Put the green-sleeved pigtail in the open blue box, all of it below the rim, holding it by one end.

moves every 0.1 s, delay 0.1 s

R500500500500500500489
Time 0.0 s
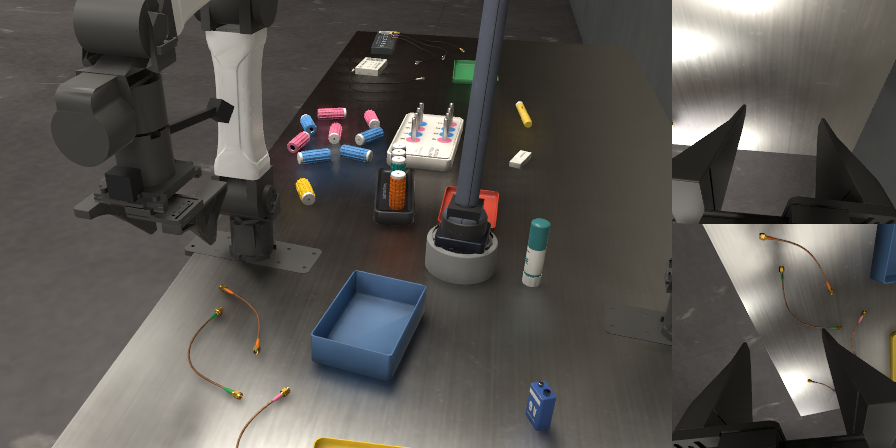C530 R456607427501600502595499467075 L583612349500600502594501467075

R502505503500501500500
R504512507500503500478
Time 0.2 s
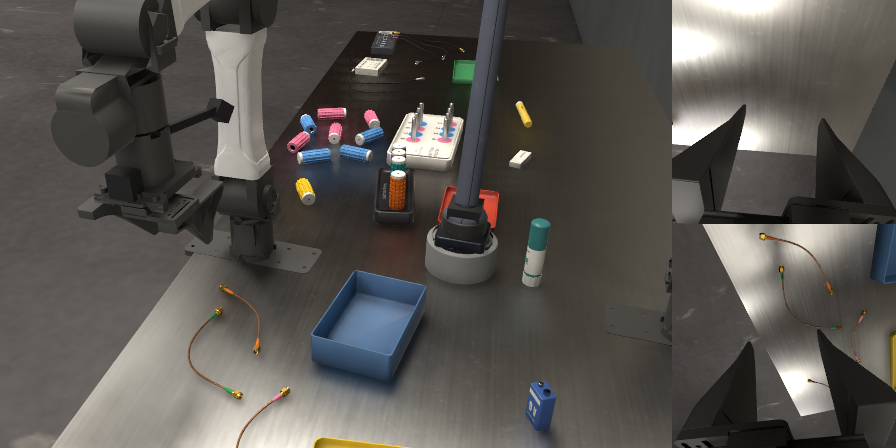C530 R456607427501600501595499467064 L583612349500600502594501467075

R507522513500506501500
R510532517499508501490
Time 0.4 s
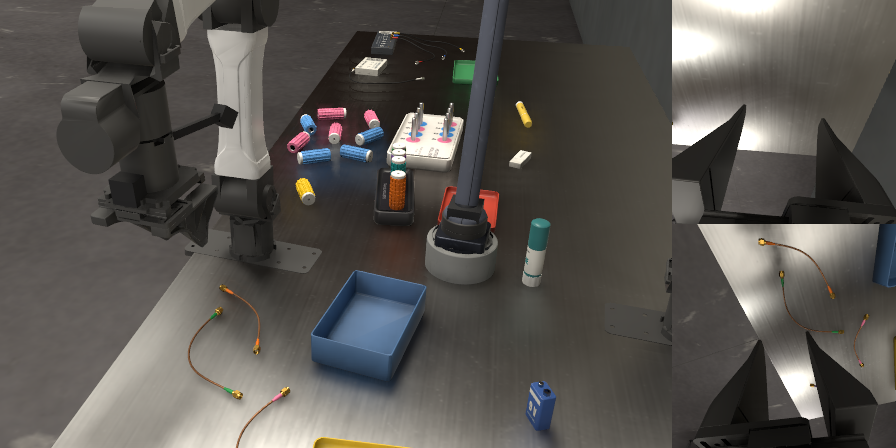C530 R456609428501600502594499466044 L583612349500600502594501467075

R512537519498508501500
R511538518499508501500
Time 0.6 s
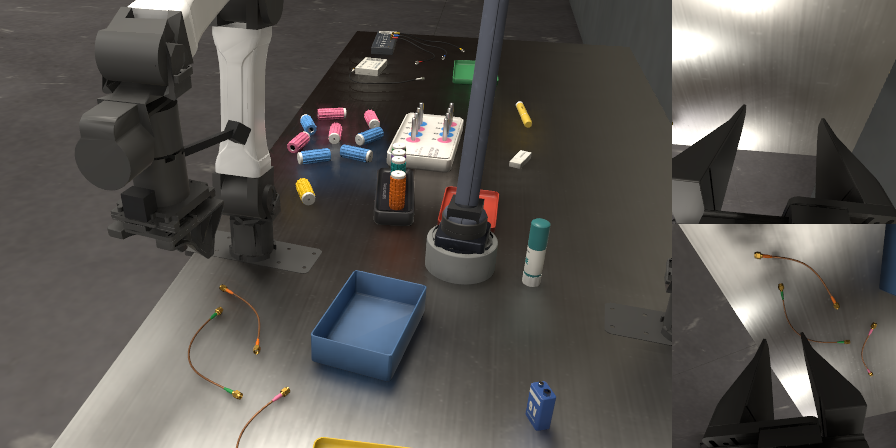C530 R459617432501600501591500459034 L583612349500600502594501467075

R509533514499506501500
R505525511499504500500
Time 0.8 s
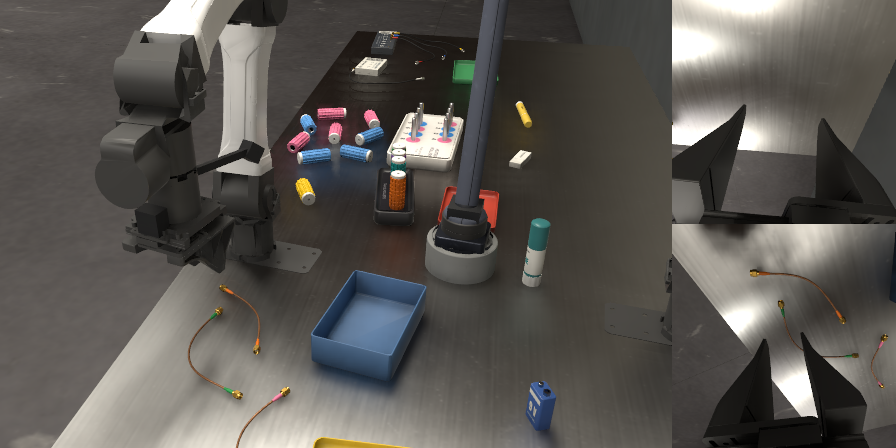C530 R461624436500600501589500455034 L583612349500600502594501467075

R503515507
R501507503
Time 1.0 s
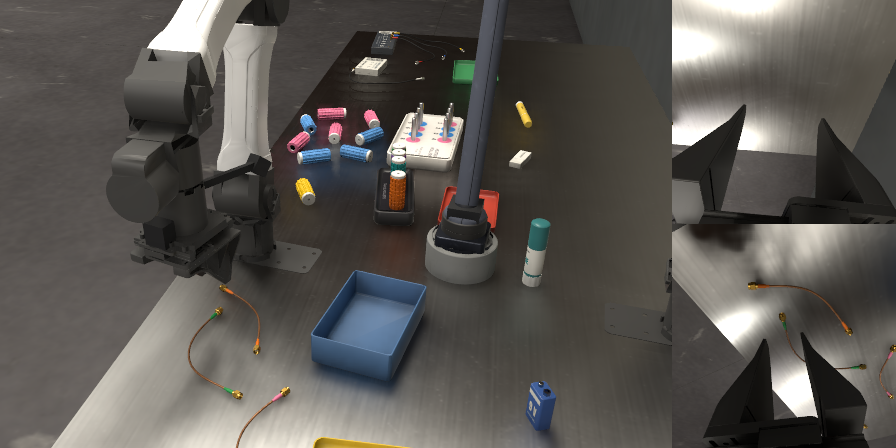C530 R462628438501600500588499453034 L583612349500600502594501467075

hold
hold
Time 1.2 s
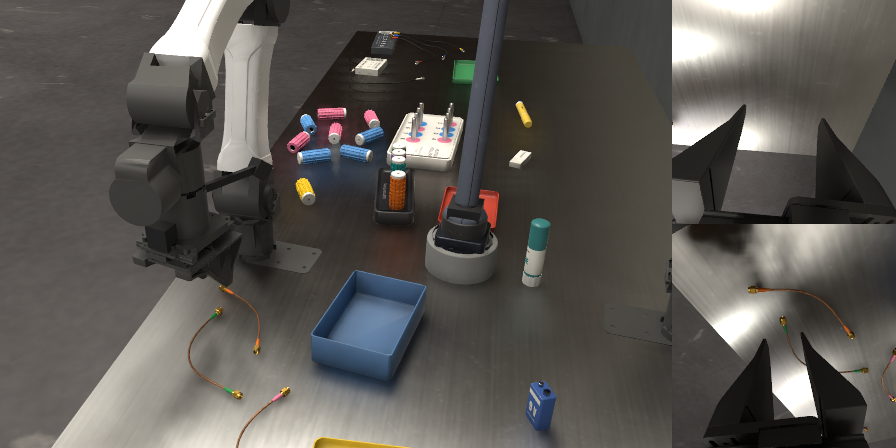C530 R462629438501600500588499453034 L583612349500600502594501467075

R501502500
R499509499501500501500
R498516498502500501497
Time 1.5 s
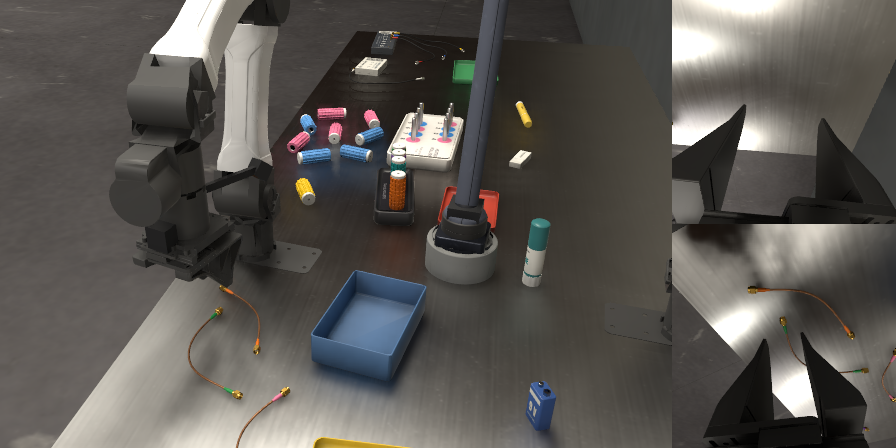C530 R462630438500600500588500453034 L583612349500600502594501467075

R498524498503500501500
R499527498502500501497
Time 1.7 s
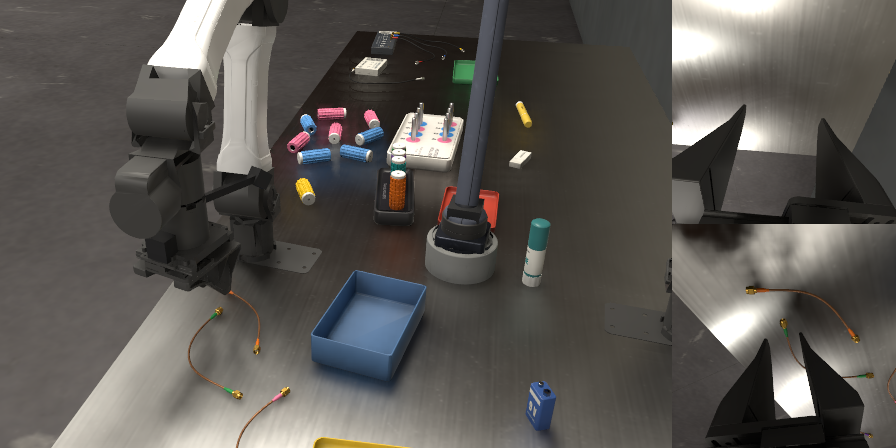C530 R462633437500600501588501453031 L583612349500600502594501467075

R500524499
R500519500
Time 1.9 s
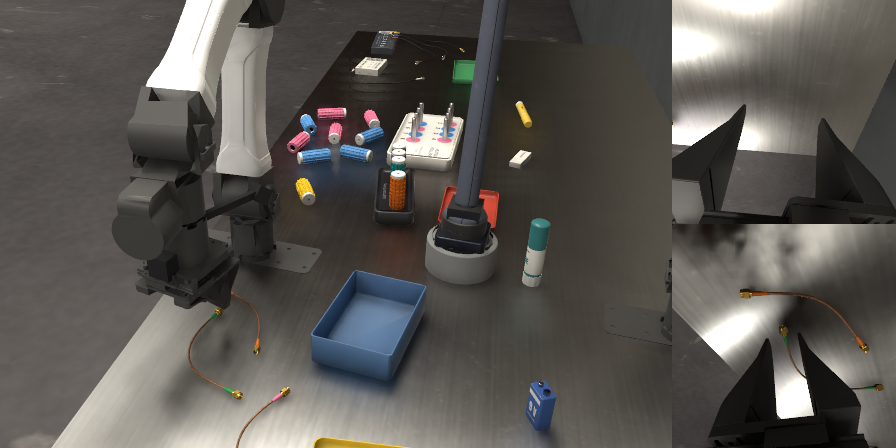C530 R462639437499600503588502453028 L583612349500600502594501467075

R499511501
R499505501
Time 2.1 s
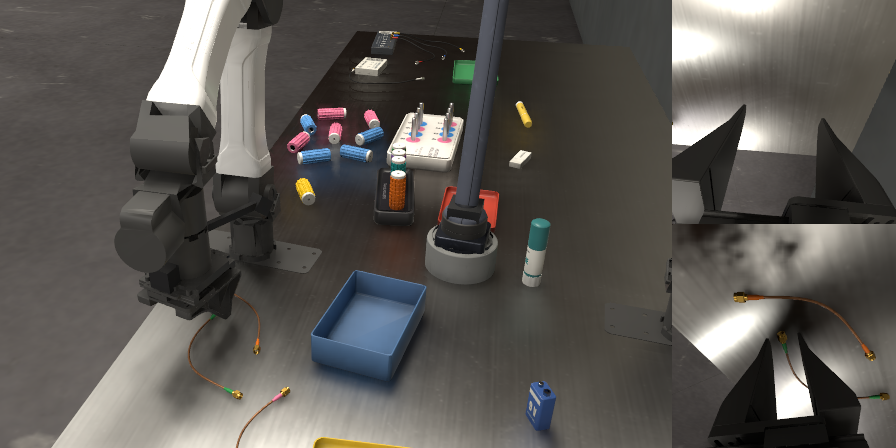C530 R462642437499600502588502453028 L583612349500600502594501467075

R500502501501499501500
R500502501501499501491
hold
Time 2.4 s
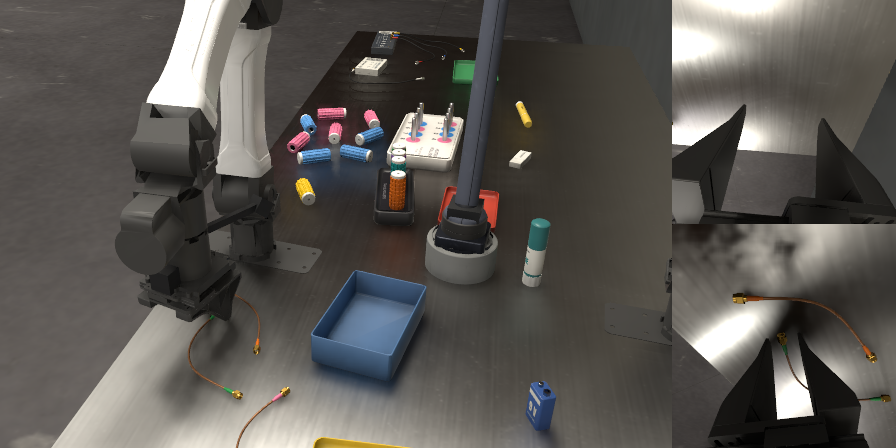C530 R462642437499600503588502453028 L583612349500600502594501467075

hold
hold
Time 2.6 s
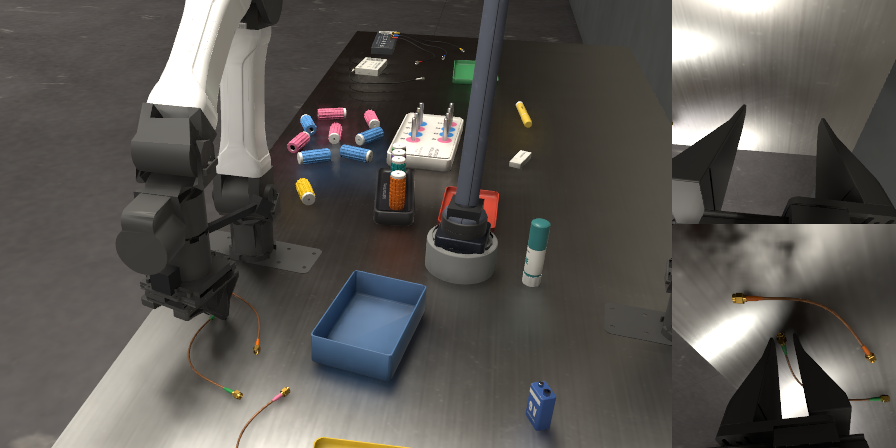C530 R462642437499600502589502453019 L583612349500600502594501467075

R499503501501500501480
hold
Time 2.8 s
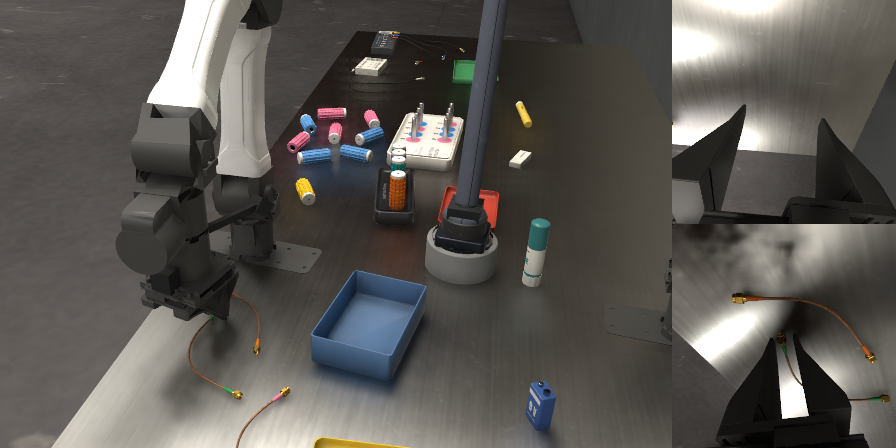C530 R462642437499600502588502453019 L583612349500600502594501467075

hold
hold
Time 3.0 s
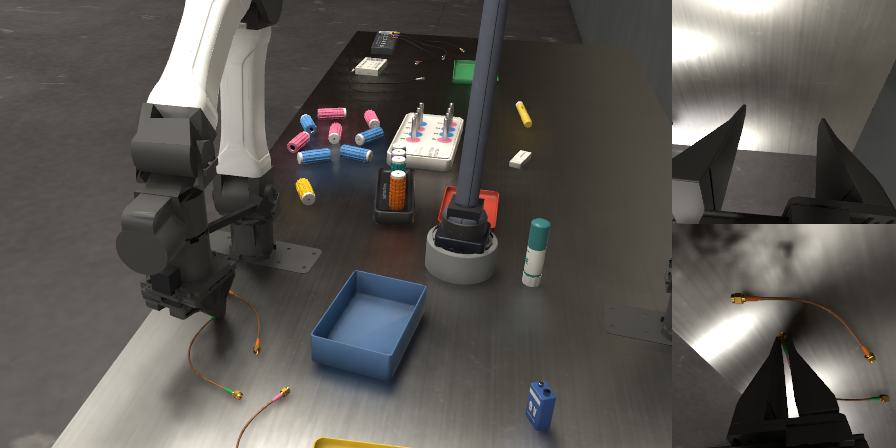C530 R462642437500600502588501453008 L583612349500600502594501467075

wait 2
R498495501
R498486500500500501500
R498473499498500502500
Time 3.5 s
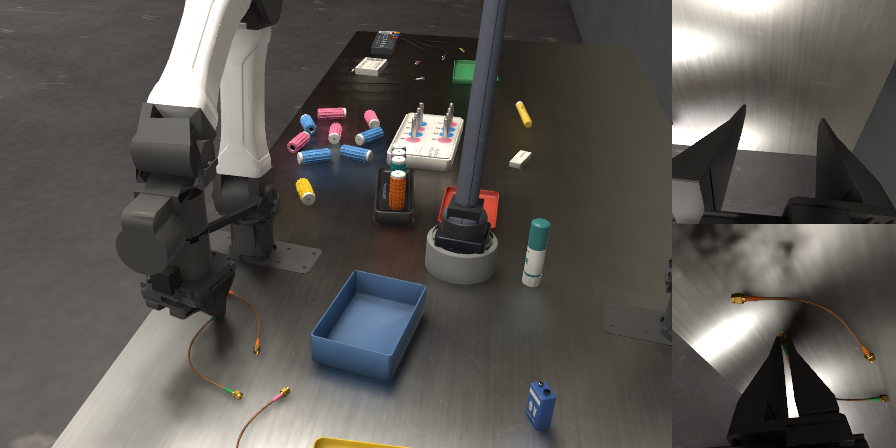C530 R462641437500600503588502453008 L583612349500600502594501467075

R498462498496499502500
R498454498496500502500
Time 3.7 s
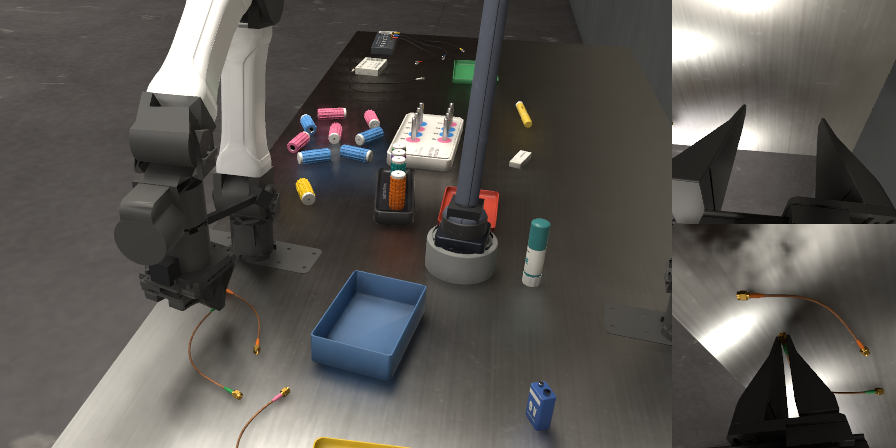C530 R462637437499600503588502453008 L583612349500600502594501467075

R500450499497500502500
R501448501497500501500
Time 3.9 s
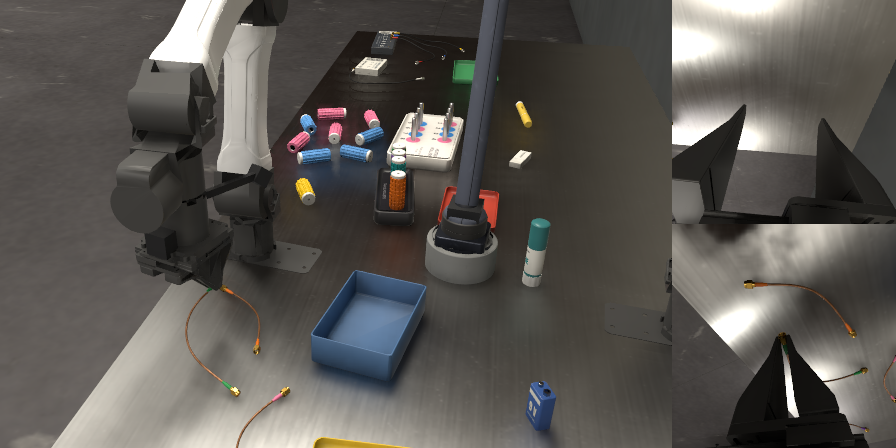C530 R462628436498600499589501454008 L583612349500600502594501467075

R504449504497500500500
R514458511497501499500
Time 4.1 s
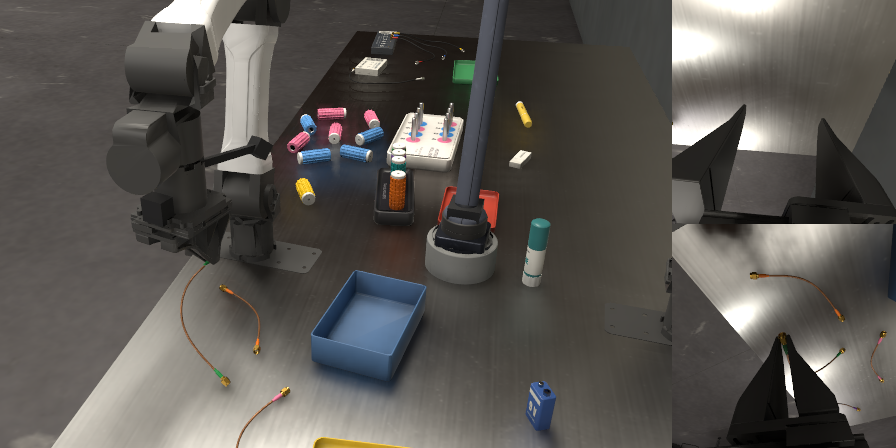C530 R462618436498600497588501453008 L583612349500600502594501467075

R528469518497501497500
R540482525496502495500
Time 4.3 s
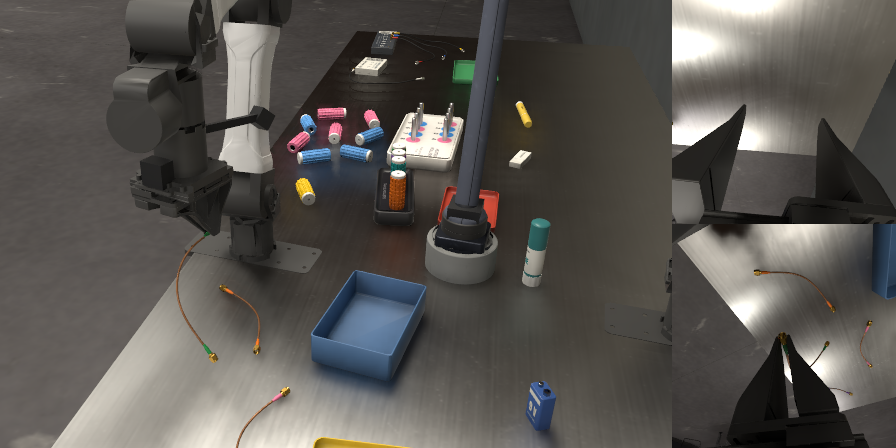C530 R463611437498600496588500453008 L583612349500600502594501467075

R545491527495502493500
R546497529496502491500
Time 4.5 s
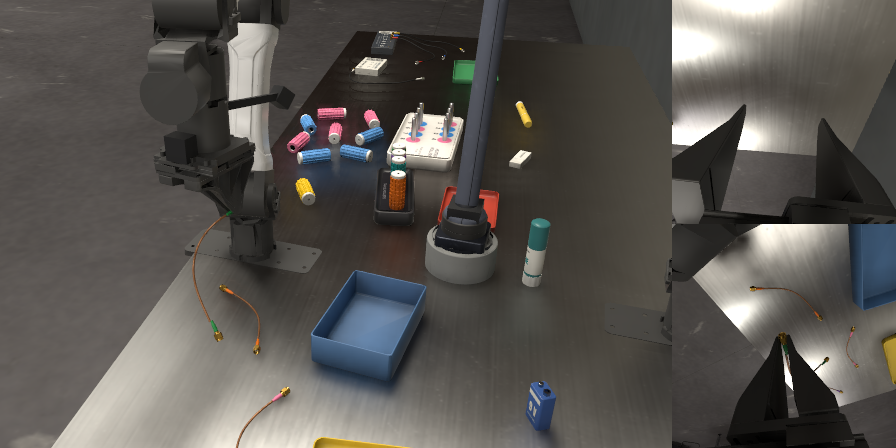C530 R471605442501600493588495452008 L583612349500600502594501467075

R546499530498502491500
R545501530501503493500
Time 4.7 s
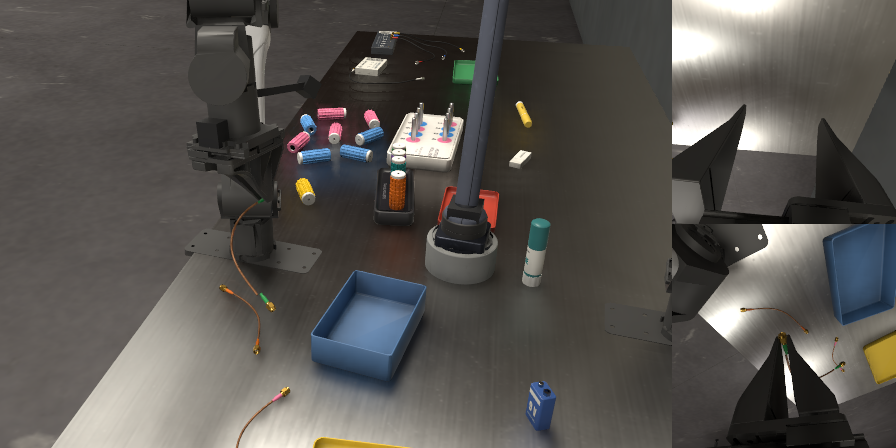C530 R478604446505599489587490452008 L583612349500600502594501467075

R543502529503503495500
R537502526504502497500
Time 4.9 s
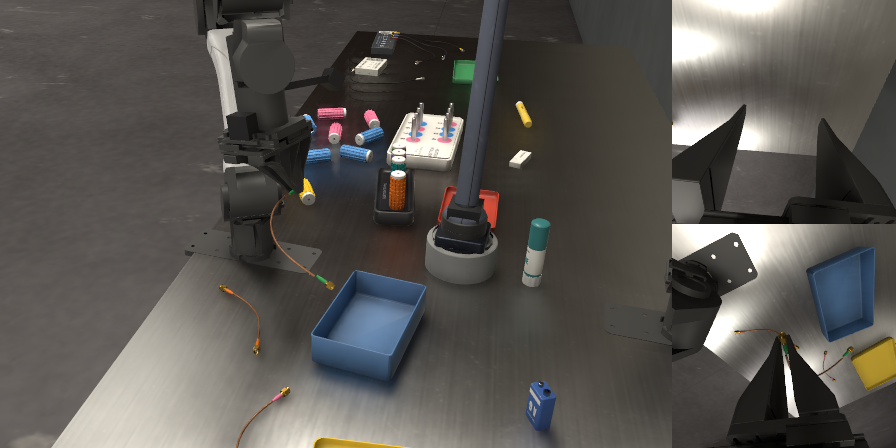C530 R490604453513598488585483450008 L583612349500600502594501467075

R529501521
R520501516501501500500
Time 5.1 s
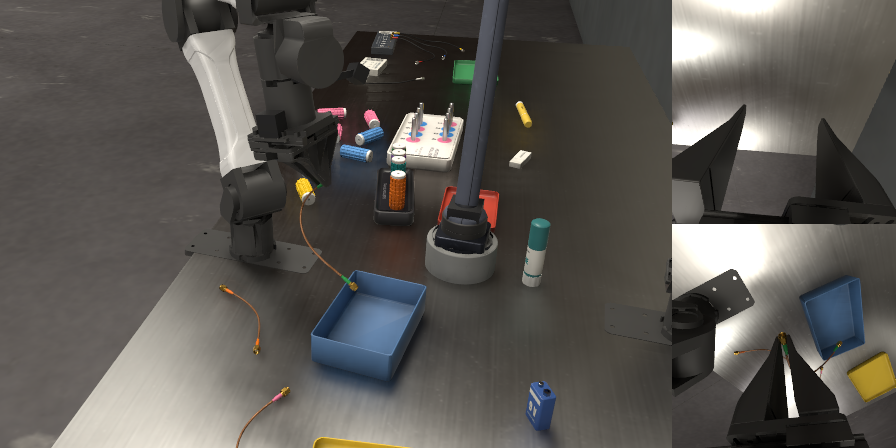C530 R497604457515598490584482449008 L583612349500600502594501467075

R512501510500502500500
R506501505500501500500
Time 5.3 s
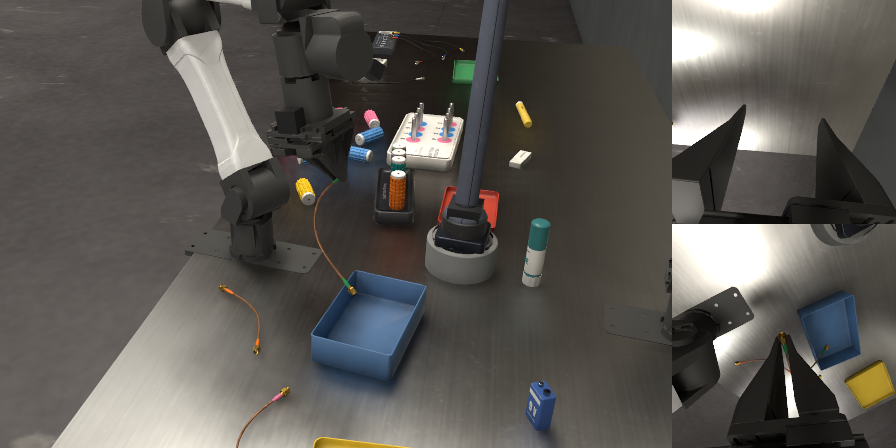C530 R503604461516598491583482448008 L583612349500600502594501467075

hold
hold
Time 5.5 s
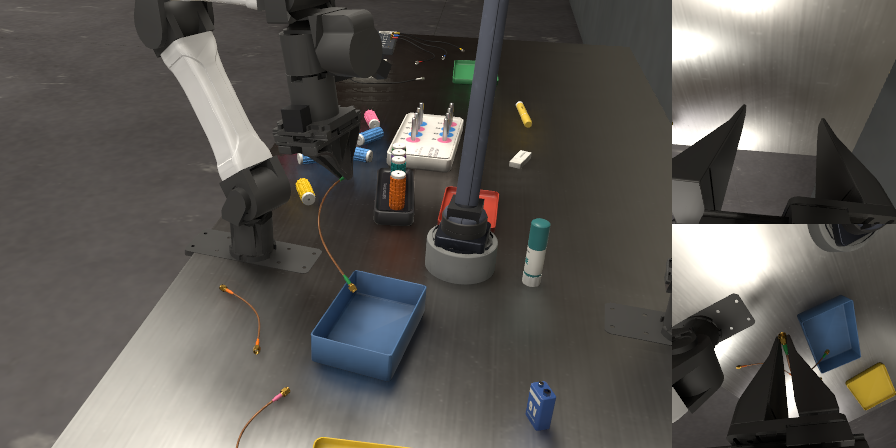C530 R504604463516598491583482447008 L583612349500600502594501467075

hold
hold
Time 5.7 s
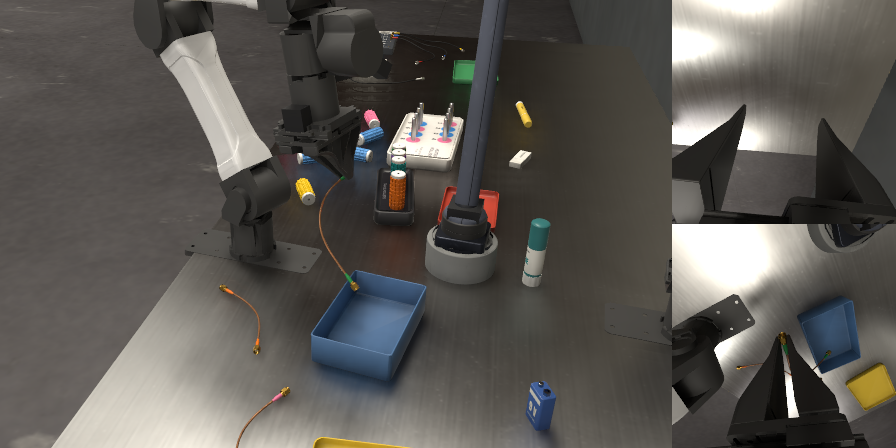C530 R504604463516598491583482447008 L583612349500600502594501467075

hold
hold
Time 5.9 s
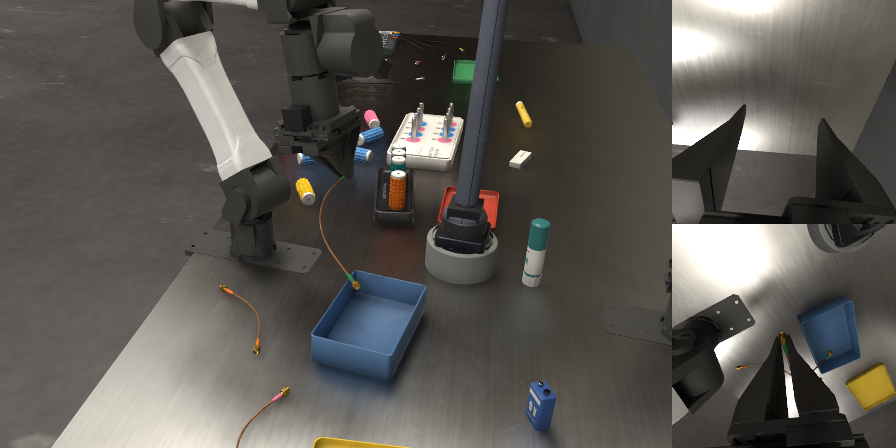C530 R504604463516598491583482447008 L583612349500600502594501467075

hold
hold
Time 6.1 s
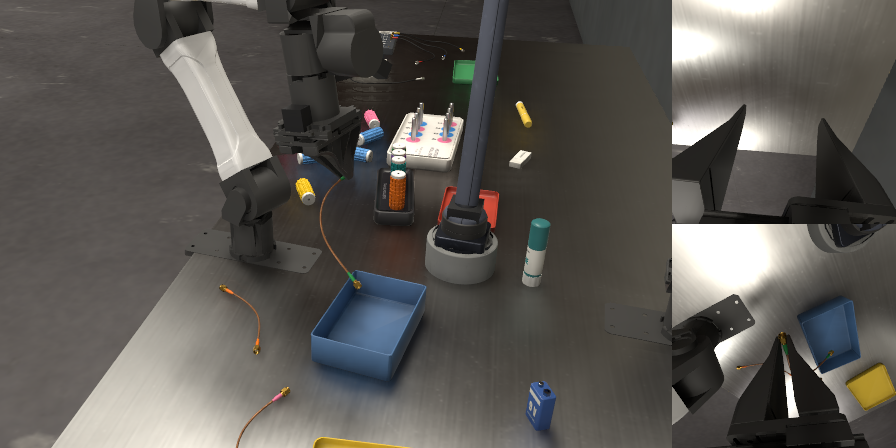C530 R504604463516598491583482447008 L583612349500600502594501467075

hold
R502506492501500502500
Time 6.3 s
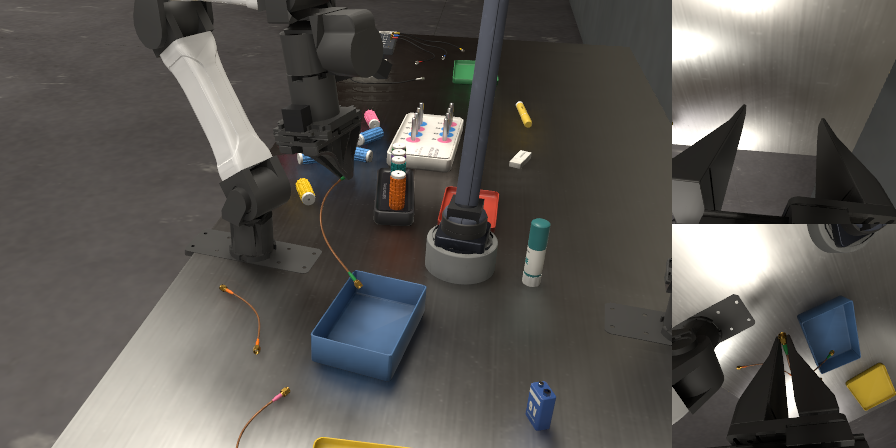C530 R504604463516598491583482447008 L583612349500600502594501467075

R505511484502500504500
R507515476503500505500
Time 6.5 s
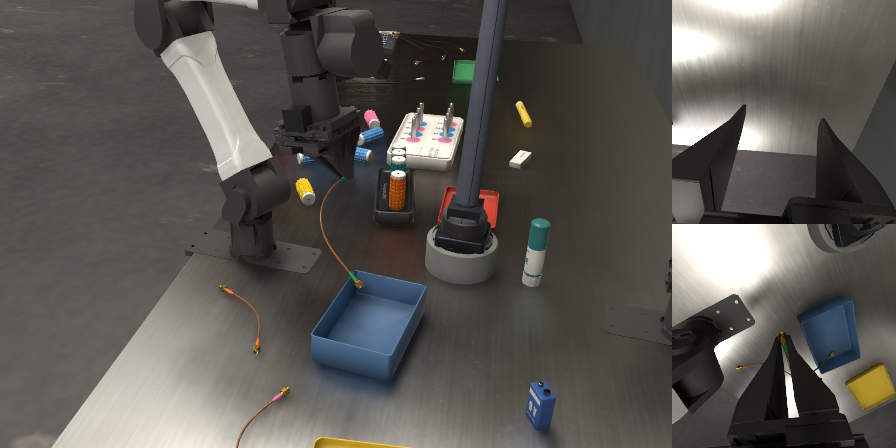C530 R505605462515599492583483447008 L583612349500600502594501467075

R507517473504500506500
R508518471505499507500
